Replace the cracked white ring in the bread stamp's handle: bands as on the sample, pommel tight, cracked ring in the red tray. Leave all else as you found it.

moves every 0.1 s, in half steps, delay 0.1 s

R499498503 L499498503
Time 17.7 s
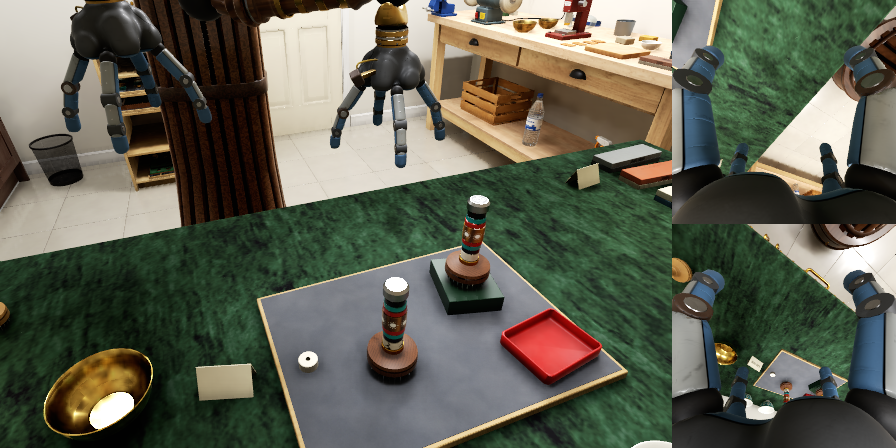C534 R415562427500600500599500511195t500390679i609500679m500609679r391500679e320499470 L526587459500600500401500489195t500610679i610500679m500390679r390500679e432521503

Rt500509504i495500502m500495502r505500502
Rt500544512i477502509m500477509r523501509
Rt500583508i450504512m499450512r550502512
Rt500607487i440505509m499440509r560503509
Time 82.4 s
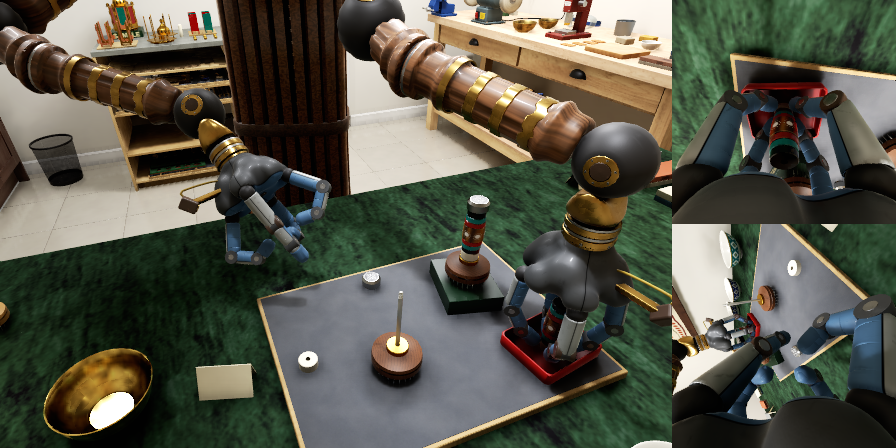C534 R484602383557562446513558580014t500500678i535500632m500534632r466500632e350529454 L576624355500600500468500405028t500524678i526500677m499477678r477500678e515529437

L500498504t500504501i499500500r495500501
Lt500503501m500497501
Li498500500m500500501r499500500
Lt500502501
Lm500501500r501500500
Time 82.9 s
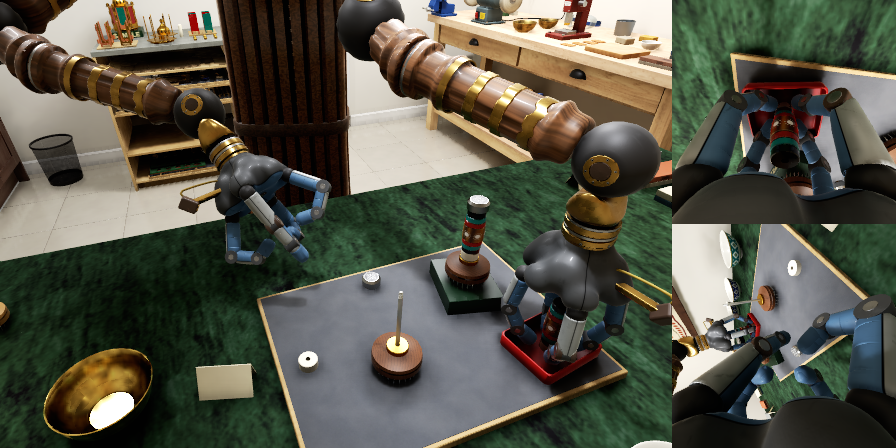C534 R484602383557562446513558580014t500500678i535500632m500534632r466500632e350529454 L576624355500600500468500405036t500529678i525500677m500472678r473500678e515529437

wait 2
L499492503t500506501i506500501m500495500r495500500
L499480503t500507501m500494500
L499454503t500504500i506500501e496476491
L499428503t500500499i503500501m500498501r498500501e490464487
L498400501t500498500i502500501e486456486
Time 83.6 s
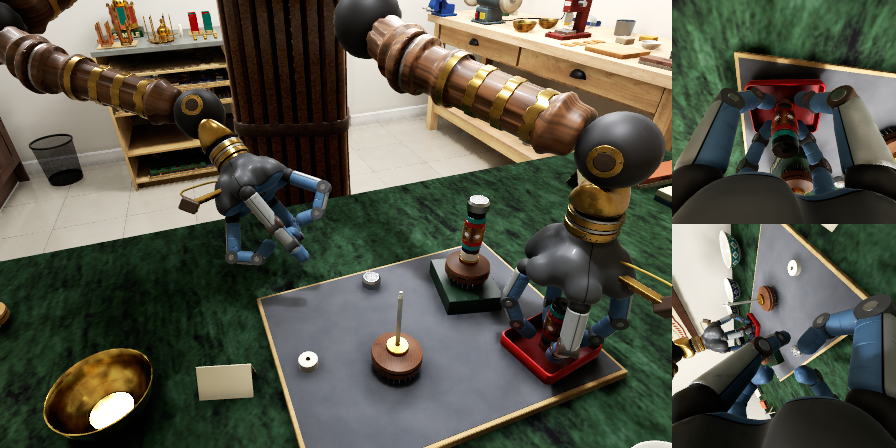C534 R485602383557562446513558580014t500500678i535500632m500534632r466500632e350529454 L576619355500600500468500405047t500535679i530500678m500468678r468500678e513526437

L497384503e484452487
L475382501t500499500e472448489
L451392500e459452494
L420416499e443466503
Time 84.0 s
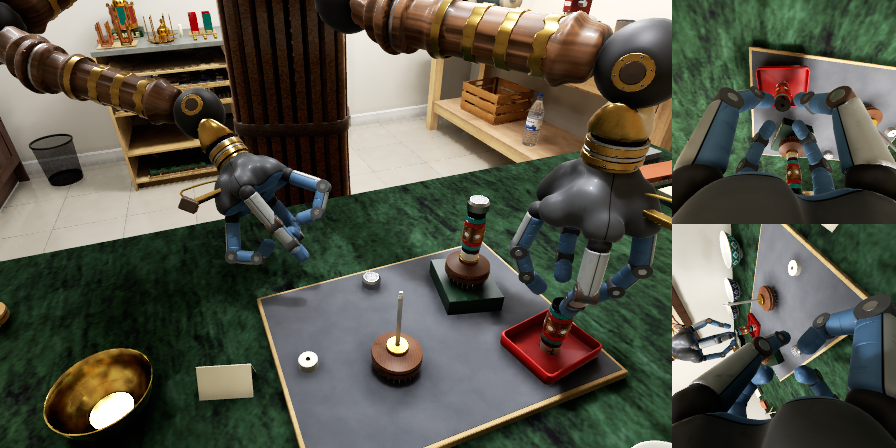C534 R484602383557562446513558580014t500500678i535500632m500534632r466500632e350529454 L574596355500600499469499405046t500533679i532500679m500467679r468500679e505516434

L396442497e436476508
L382464494e431484516
L378478496e433490520
L376488496e438496522
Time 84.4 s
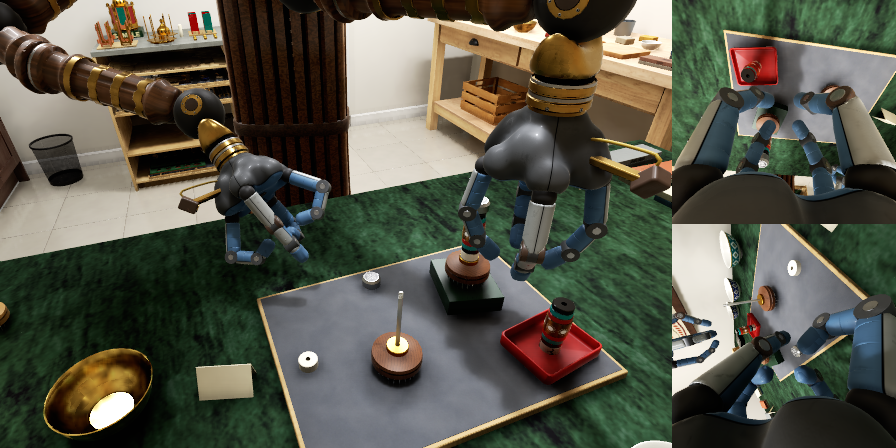C534 R484602383557562446513558580014t500500678i535500632m500534632r466500632e350529454 L553582354500600499468499405046t500532679i532500679m500467679r468500679e488510437

L376496496e443502524
L378504496e449502524
L378510496e456506524
L381520497e463508521
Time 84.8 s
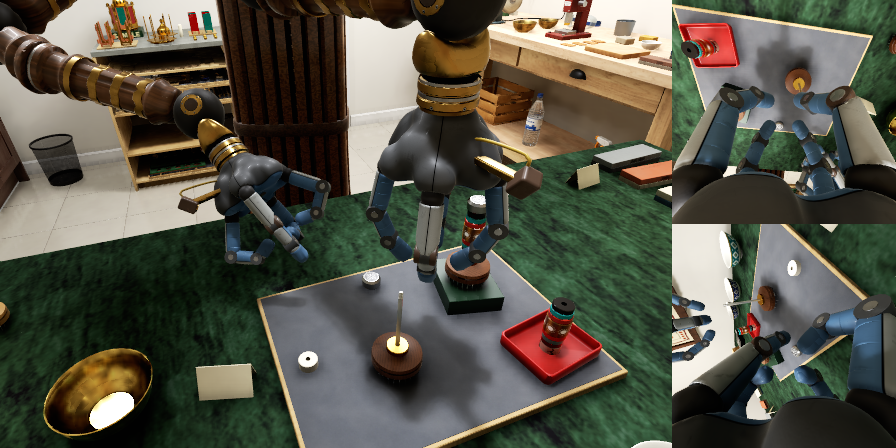C534 R484602383557562446513558580014t500500678i535500632m500534632r466500632e350529454 L525581352501600500469500405046t500533679i532500679m500467679r468500679e472509444

L385532497e469512520
L392550497e481522516
L405570498e492528512
L433592498
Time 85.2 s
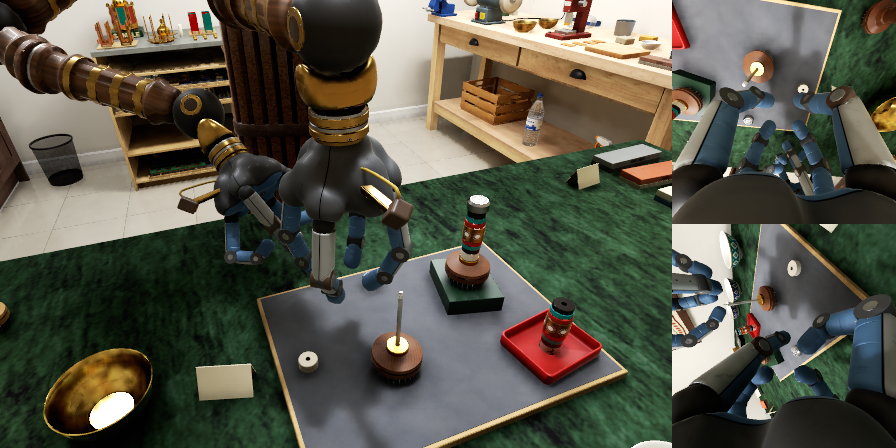C534 R484602383557562446513558580014t500500678i535500632m500534632r466500632e350529454 L496591351501600500468500405046t500533679i532500679m500467679r468500679e462514451

L459602499
L484592502
L500568504
L506536504
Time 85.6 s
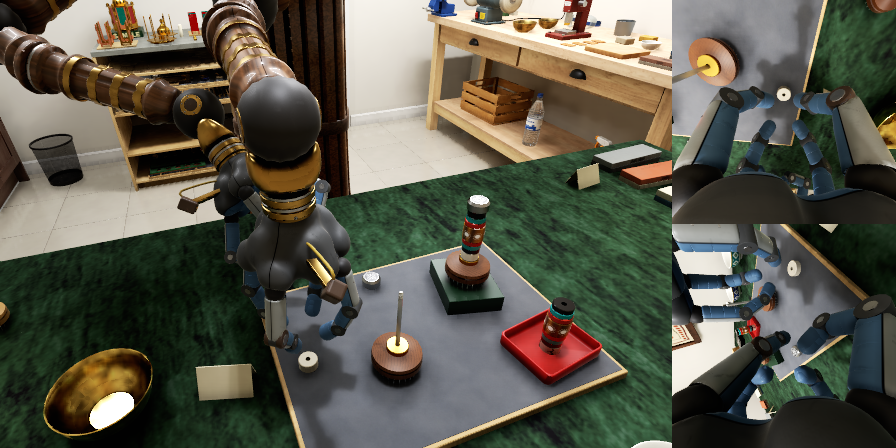C534 R484602383557562446513558580014t500500678i535500632m500534632r466500632e350529453 L487610350501600501468501405046t500533679i532500679m500467679r468500679e464522451

hold
hold
hold
hold
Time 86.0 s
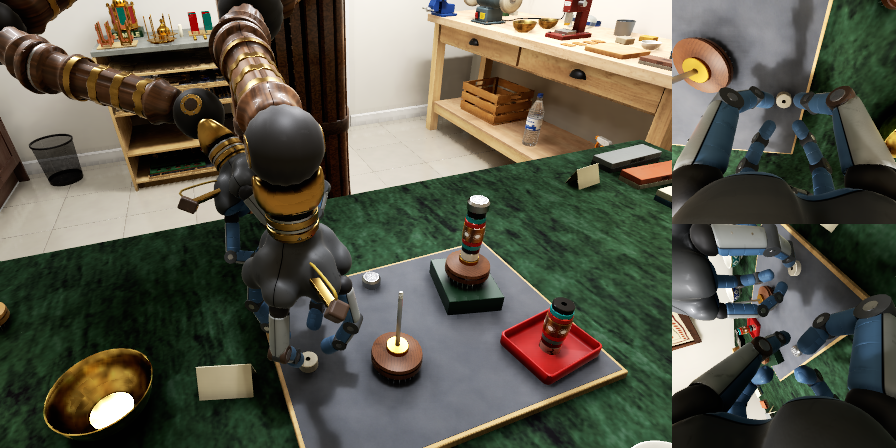C534 R484602383557562446513558580014t500500678i535500632m500534632r466500632e350529454 L488615350500600500468500405046t500533679i532500679m500467679r468500679e465524452

hold
L505498502
L505500502
hold
L503498503
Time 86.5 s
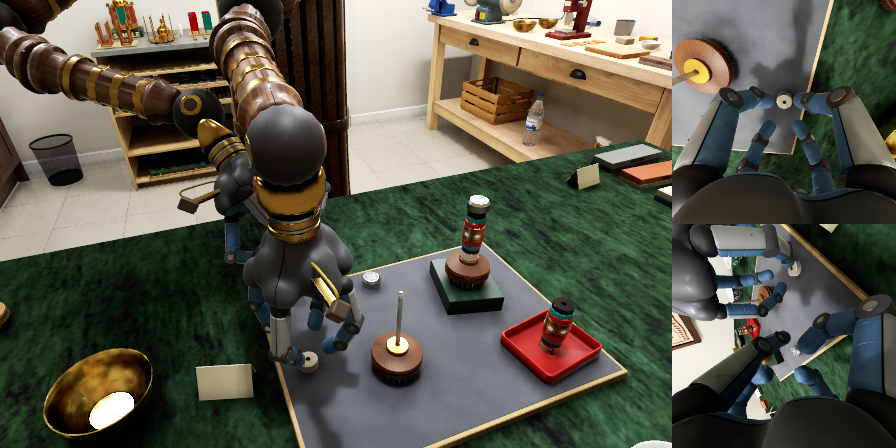C534 R484602383557562446513558580014t500500678i535500632m500534632r466500632e350529454 L488615350500600500468500405046t500533679i532500679m500467679r468500679e466524451

hold
hold
L501520502t500495500i495500500m500506500r505500500
L501540502
L503546503t500499499i498500499m500503499r503500499
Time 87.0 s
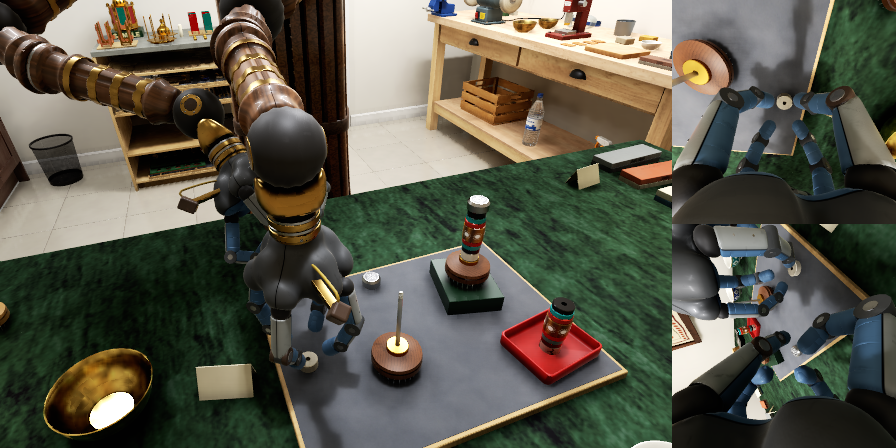C534 R484602383557562446513558580014t500500678i535500632m500534632r466500632e350529454 L488616350500600500468500405044t500531679i531500679m500468679r468500679e467525451

L503538503t500496498i493500497m500507497r507500497
L501520504t500498500i498500500m500503499r503500499e521502488
Lt500496499i495500498m500506498r506500498e513498490
Lt500497499i496500498m500505498r505500498
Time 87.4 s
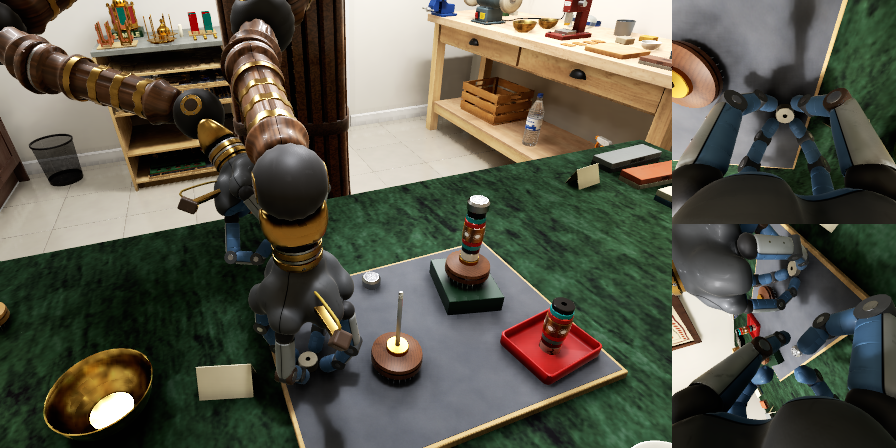C534 R484602383557562446513558580014t500500678i535500632m500534632r466500632e350529454 L488625350500600500468500405031t500526677i525500677m500475678r475500677e470528451

Lt500498499i497500499m500504499r503500499
L503498501t500498499i497500499m500503499r502500499
Lr502500499
L503494503
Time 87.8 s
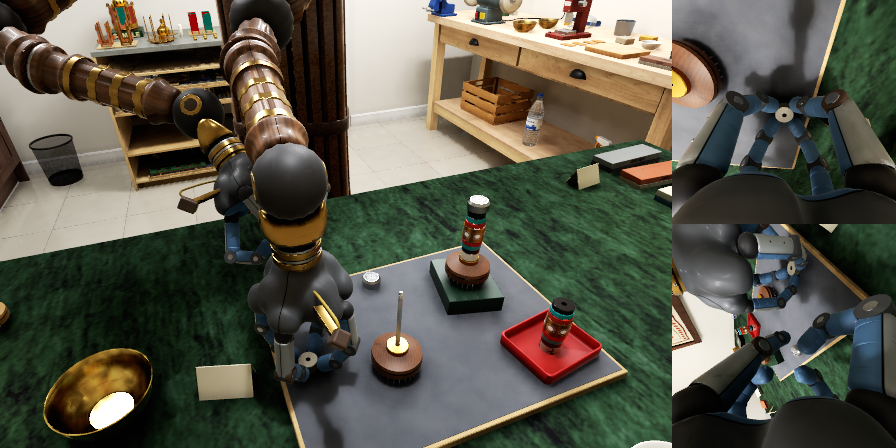C534 R484602383557562446513558580014t500500678i535500632m500534632r466500632e350529454 L488625350500600500468500405026t500524677i523500677m500479677r478500676e470528451

L501490504
L501488502
L501482502t500499500
L503466503
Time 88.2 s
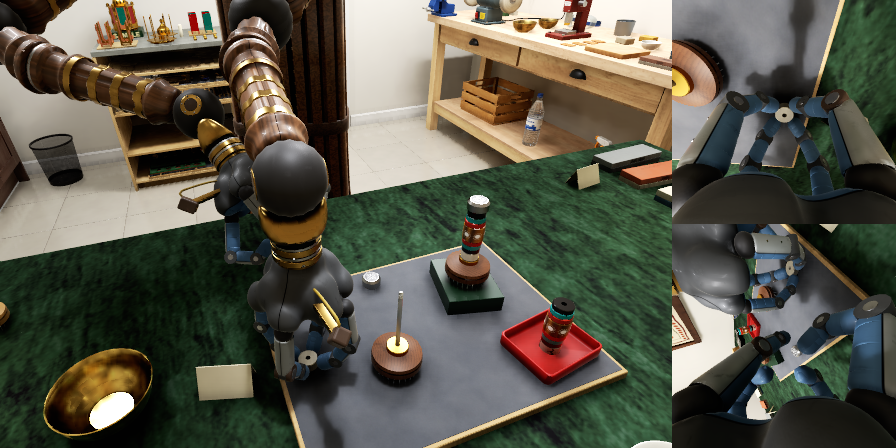C534 R484602383557562446513558580014t500500678i535500632m500534632r466500632e350529454 L488624350500600500468500405025t500524677i523500676m499479677r478500676e469528451

L503446503
L506422504m501503499r503500499e488464492
L508406503i497500499e487454490
L511400502t500498499e493454488
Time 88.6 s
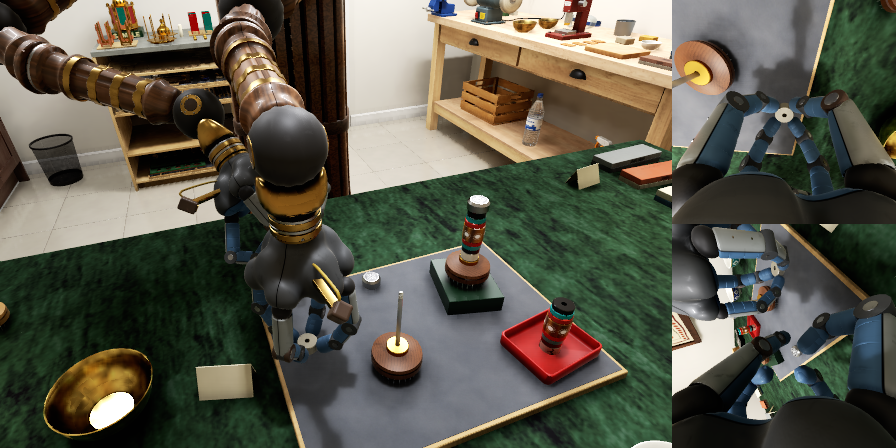C534 R484602383557562446513558580014t500500678i535500632m500534632r466500632e350529454 L489612350500600500468500405025t500524677i523500676m500479677r478500676e465523451

L520400503m500502499e499456486
L529406502e506456483
L541414501
L558436501
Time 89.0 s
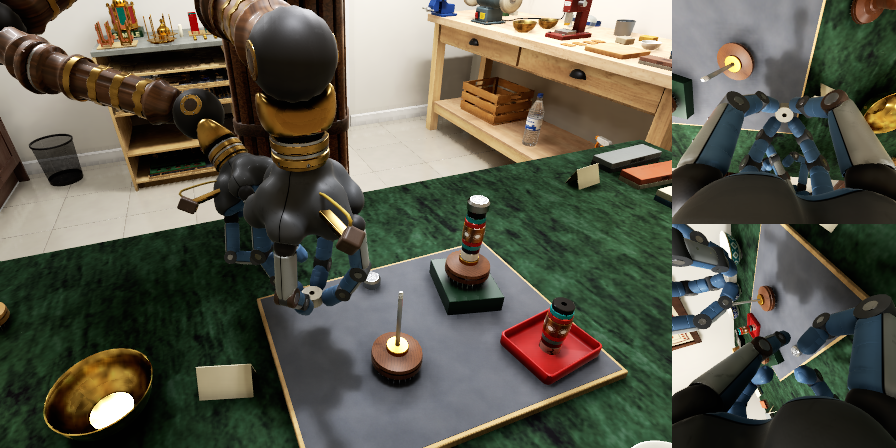C534 R484602383557562446513558580014t500500678i535500632m500534632r466500632e350529454 L492591350500600499468499405025t500524677i523500677m500479677r478500676e461513451

L569464501
L584484500
L592496499e552498469
L577500500r502499499e549496470
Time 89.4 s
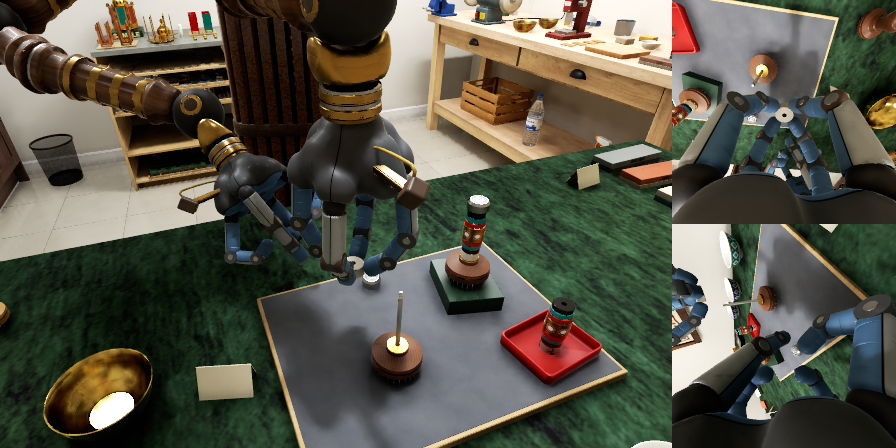C534 R484602383557562446513558580014t500500678i535500632m500534632r466500632e350529454 L507581350500600500468500405025t500524677i523500677m500479677r478500676e466509447

L554498501
L527498504
hold
L501498502r502500499
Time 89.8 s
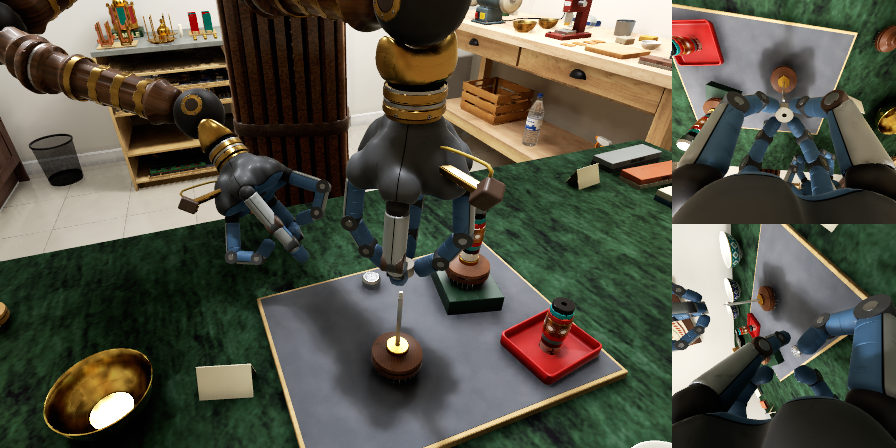C534 R484602383557562446513558580014t500500678i535500632m500534632r466500632e350529454 L520581349500600500468500405025t500523677i523500677m500479677r478500676e472509443

hold
L503502501
L501514504
L501528504
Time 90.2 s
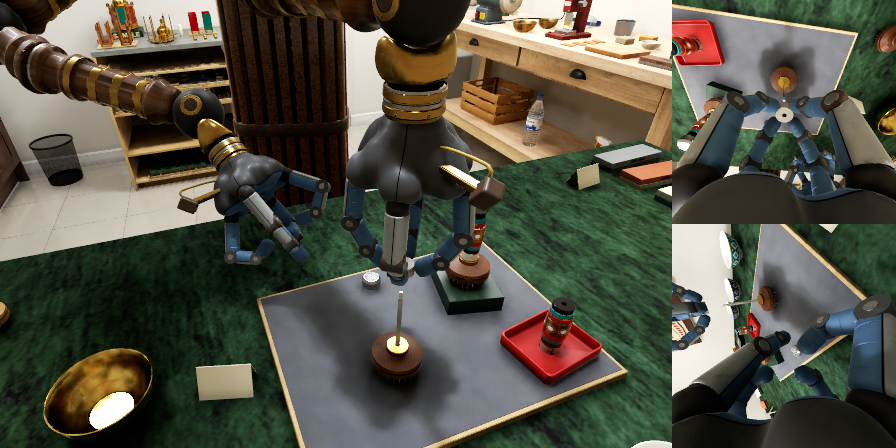C534 R484602383557562446513558580014t500500678i535500632m500534632r466500632e350529454 L520582349500600500468500405025t500523677i523500677m500479677r478500676e472509443

L501532502m500503499
L501528502
L501522504
L501516504
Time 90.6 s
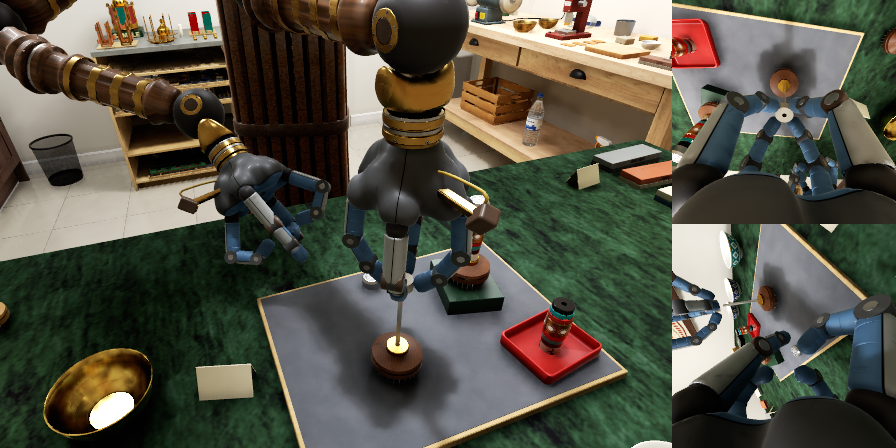C534 R484602383557562446513558580014t500500678i535500632m500534632r466500632e350529454 L520588349500600500468500405025t500523677i523500677m500479677r478500676e473512444

L501508504
hold
L501498502
hold
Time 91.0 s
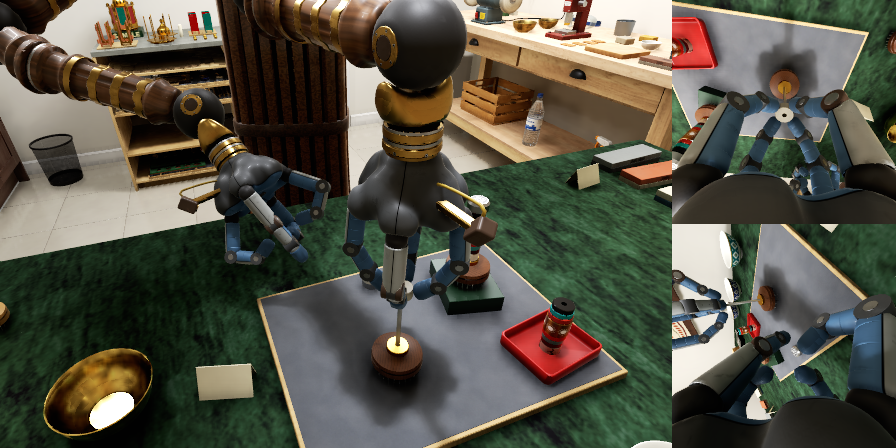C534 R484602383557562446513558580014t500500678i535500632m500534632r466500632e350529454 L520591349500600500468500405025t500523677i523500677m500479677r478500676e473514444

Lm500503498
hold
hold
L499498503
hold
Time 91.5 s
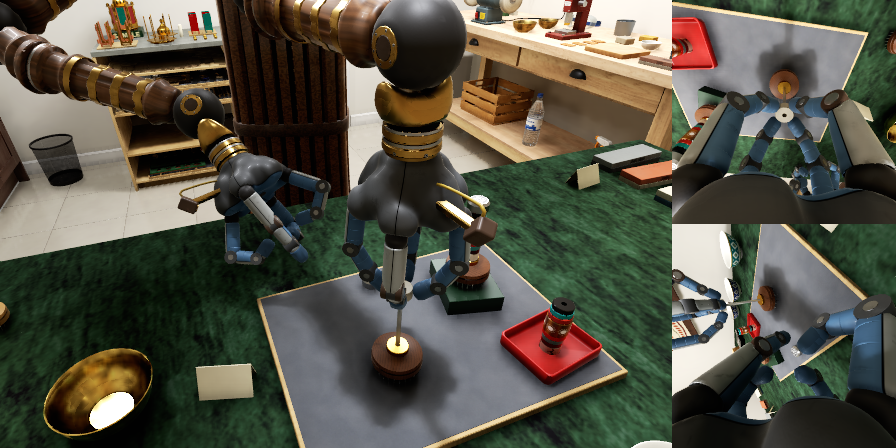C534 R484602383557562446513558580014t500500678i535500632m500534632r466500632e350529454 L520591349500600500468500405025t500523677i522500677m499479677r478500676e473514444

hold
L501498504
hold
L501508504
L501528504m500502499
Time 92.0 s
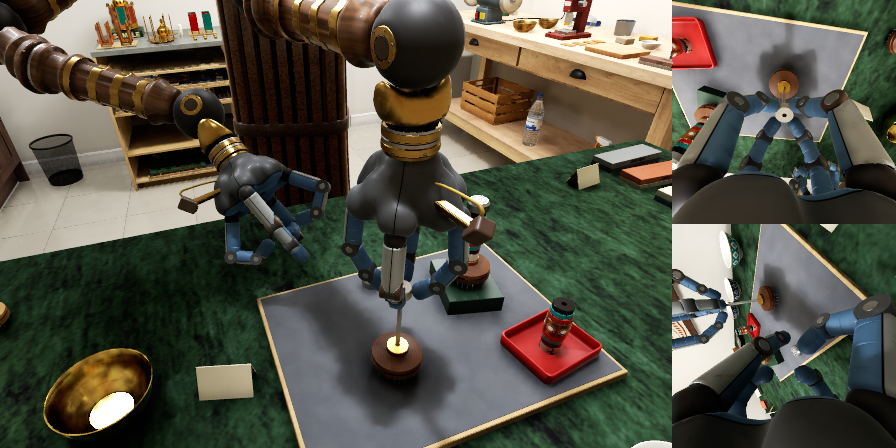C534 R484602383557562446513558580014t500500678i535500632m500534632r466500632e350529454 L519591349500600500468500405025t500523677i522500677m499479676r478500676e473514444

L501548502e521518494
L503558501
L503558501
L501558504
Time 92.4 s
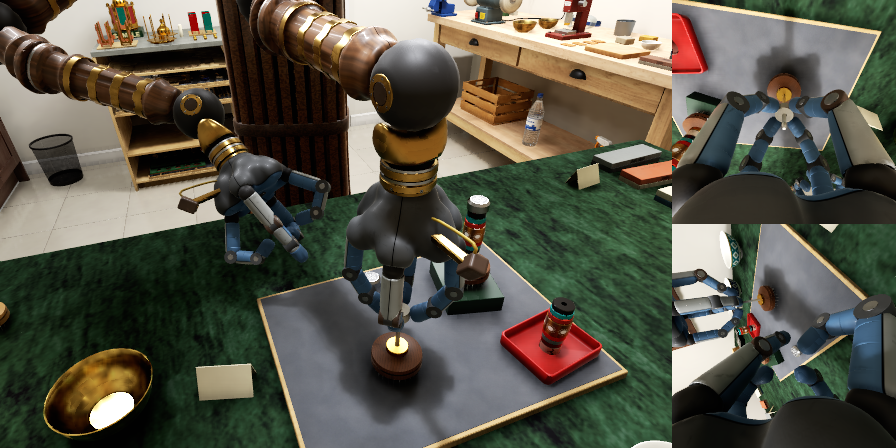C534 R484602383557562446513558580014t500500678i535500632m500534632r466500632e350529454 L519602349500600500468500405025t500523677i522500677m499479677r478500676e475518444

L501552504
L501544504t500499500
L501530504i499500500m500501500r501500500
L501510504500498500500t500500499i499500500m501500500r501500500
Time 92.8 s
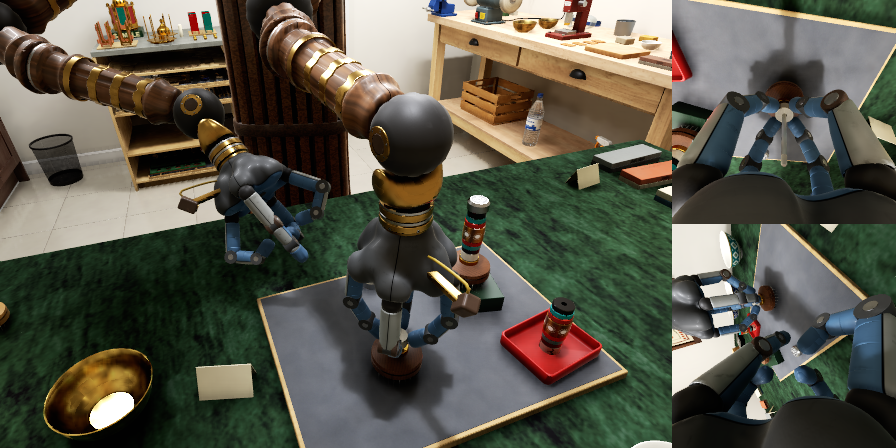C534 R484602383557562446513558580014t500500678i535500632m500534632r466500632e350529454 L519613349500600500468500405025t500524677i523500677m499479677r478500676e478524445

Lt500501500i501500500m500499500r499500500
Lt500502500i502500500m500498500r498500500
L501498502498502501500t500503500i503500500m500497500r497500500
L501498502498500501500
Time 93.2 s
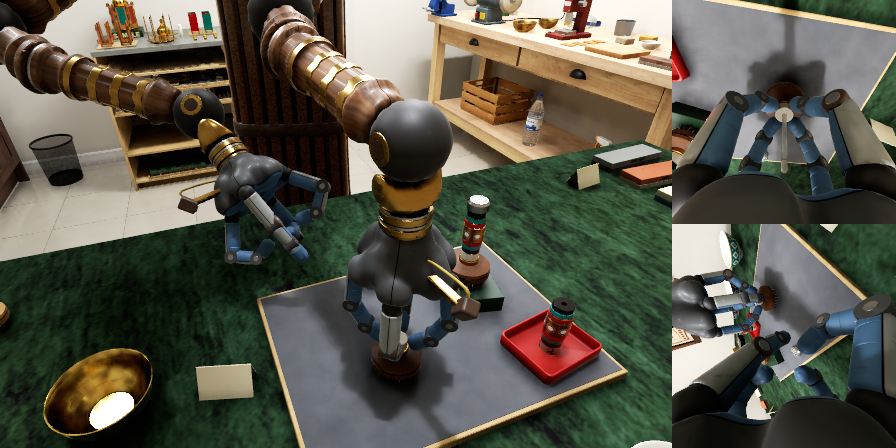C534 R484602383557562446513558580014t500500678i535500632m500534632r466500632e350529454 L519614349500600500469500405028t500525677i524500677m500477677r477500677e479525445

L501482504t500504501i505500501m500494501r495500501
L501454504t500504501i505500501m500494501r494500501e500476489
L501422502t500504501m500494501r495500501e493458488
L501396502t500502501i503500501m500496501r496500501e489450489
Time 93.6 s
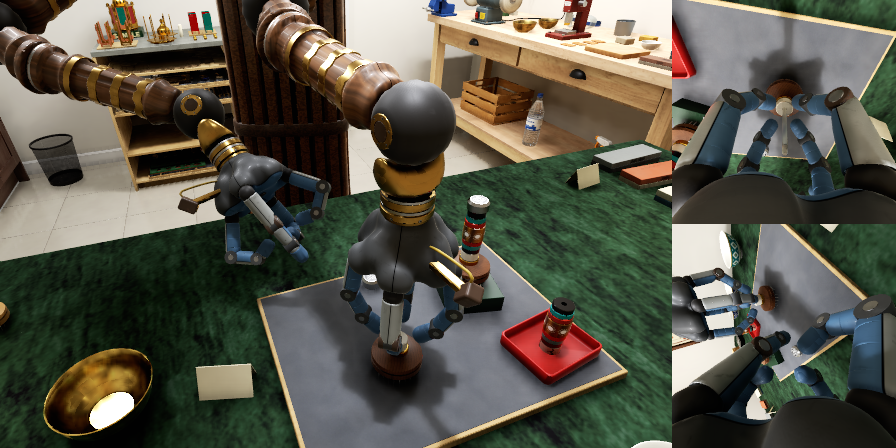C534 R484602383557562446513558580014t500500678i535500632m500534632r466500632e350529454 L519607349500600500469499405039t500530678i529500678m500471678r471500678e477522445

L505392502t500501501e497452486
L510408505e505460485
L537436507e521470481
L575462510
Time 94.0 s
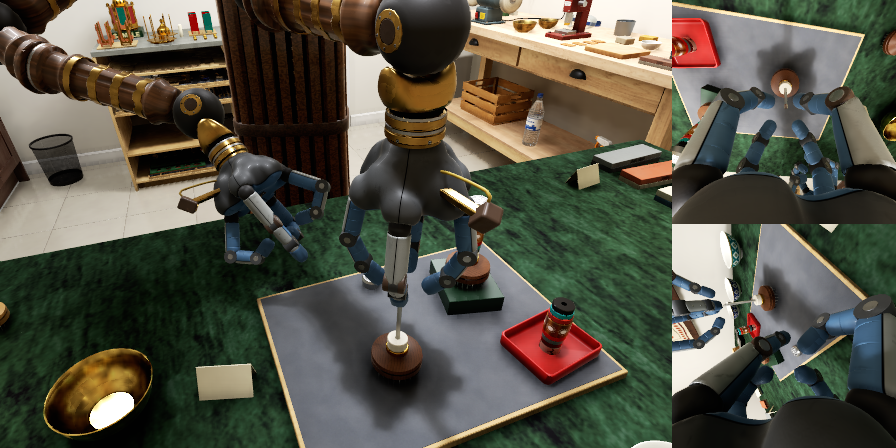C534 R484602383557561446513558580014t500500678i535500632m500534632r466500632e350529454 L521586350500600499469499405043t500531679i531500679m500469678r469500678e473512444

L603480511
L616492513
L621498513e576498470
L619500514500502500500e583498470
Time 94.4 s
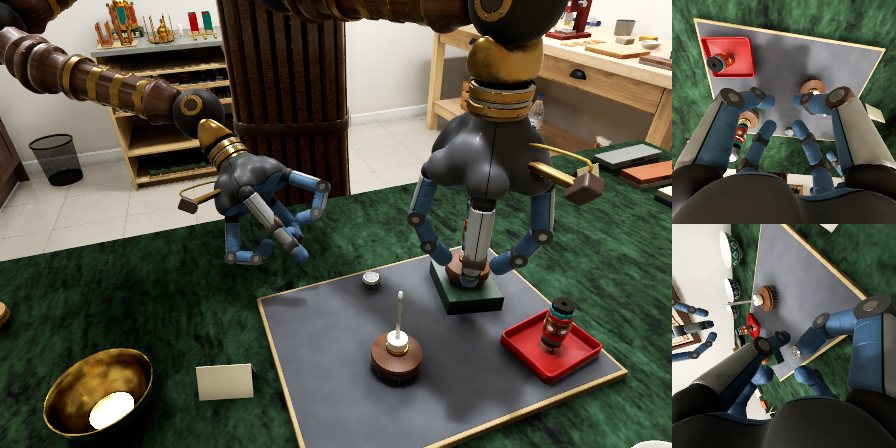C534 R484602383557562446513558580014t500500678i535500632m500534632r466500632e350529454 L544582352500600500469500405043t500531679i531500679m500469678r469500678e482510439

L617500515e586502473
L617504515e586504479
L597516512e578508485
L564532510e559518492
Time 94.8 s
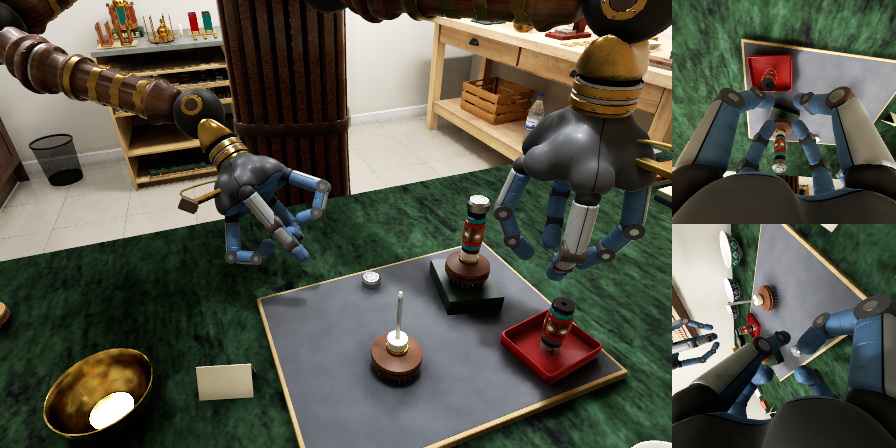C534 R484602383557562446513558580014t500500678i535500632m500534632r466500632e350529454 L570584355500600500468500405043t500531679i531500679m500469678r469500678e499510434

L530544506e540526497
L510552503e528526500
L499542503
L497518503
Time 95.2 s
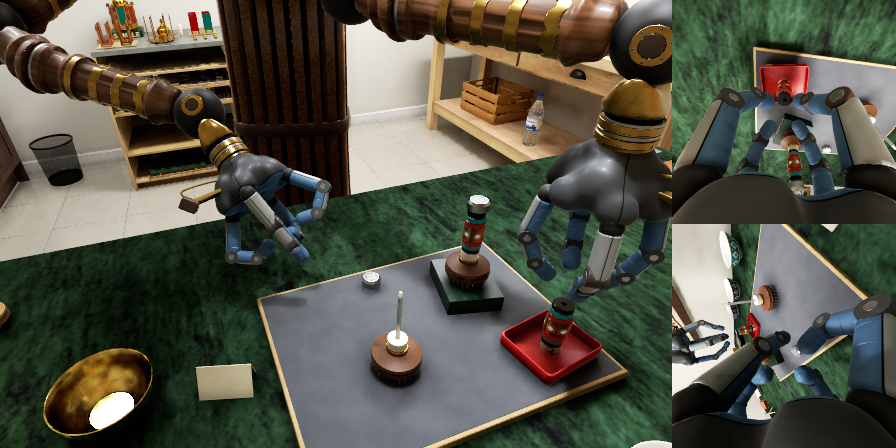C534 R484602383557562446513558580014t500500678i535500632m500534632r466500632e350529454 L576594355500600500468500405043t500531679i531500679m500469678r469500678e507514434

hold
L500496504500500500500
hold
hold
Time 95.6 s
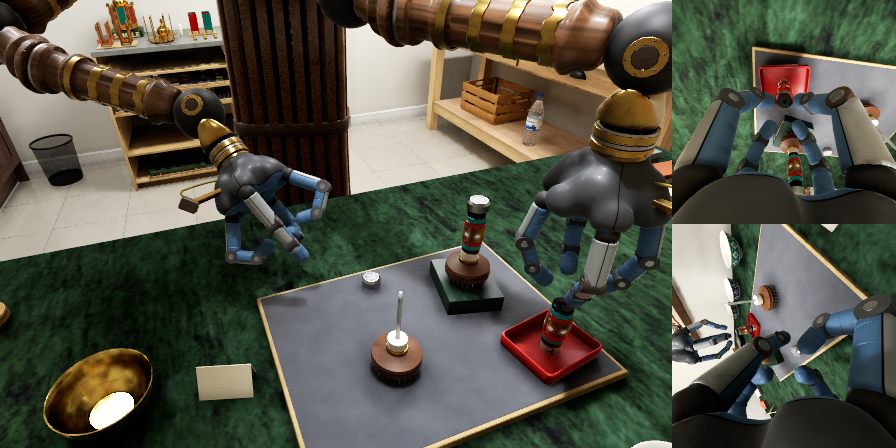C534 R484602383557562446513558580014t500500678i535500632m500534632r466500632e350529454 L576595355500600500468500405043t500531679i531500679m500469678r469500678e507515434

hold
L499498503
L497498503
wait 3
L500520500t500496500i496500500m500504500r504500500
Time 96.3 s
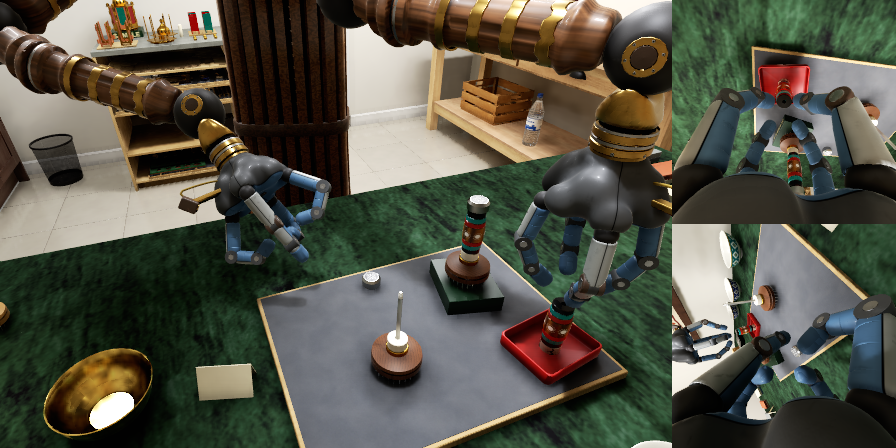C534 R484602383557562446513558580014t500500678i535500632m500534632r466500632e350529454 L576595355500600500468500405043t500531679i531500679m500469678r469500678e507515434

L500540500
L501546502t500499500i499500500m500501500r501500500
L501536502t500496498i494500498m500505498r505500498
L500520504t500499500i499500500m500501500r501500500
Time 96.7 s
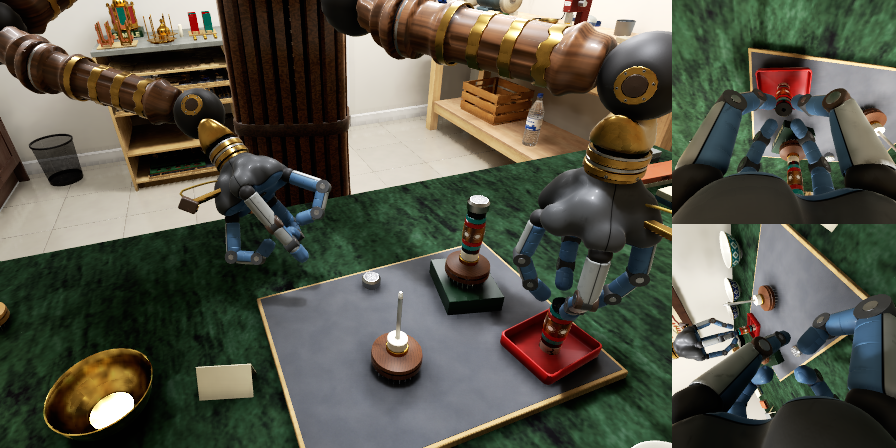C534 R484602383557562446513558580014t500500678i535500632m500534632r466500632e350529454 L576603355500600500468500405037t500528679i528500679m500472678r472500678e509519435

Lt500498499i497500499m500503499r502500499
Lt500496499i495500498m500505498r505500498
Lt500499501i500500501m500500501r500500501
Lt500495502i498500502m500504502r504500502
